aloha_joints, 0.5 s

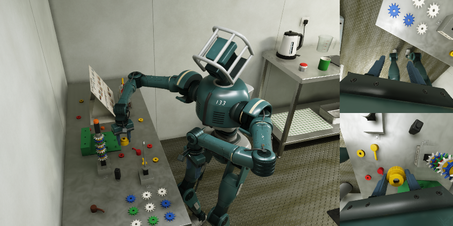R joints 79 68 -84 109 -95 87 145, 423 -331 158, 0 0 -100, 97 -25 0, 46. L joints 96 37 -97 125 -89 84 -107, 343 102 190, 0 0 -100, -25 -97 0, 60. Torso joints 429. Base. Camera 1082 717 1157, -57 -60 -56, -72 69 0
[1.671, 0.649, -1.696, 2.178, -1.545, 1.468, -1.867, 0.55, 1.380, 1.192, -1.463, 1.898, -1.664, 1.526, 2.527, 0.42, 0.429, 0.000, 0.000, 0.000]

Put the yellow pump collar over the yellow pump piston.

[1.671, 0.649, -1.696, 2.178, -1.546, 1.468, -1.868, 0.55, 1.310, 1.445, -1.462, 1.925, -1.655, 1.444, 2.305, 0.35, 0.429, 0.000, 0.000, 0.000]
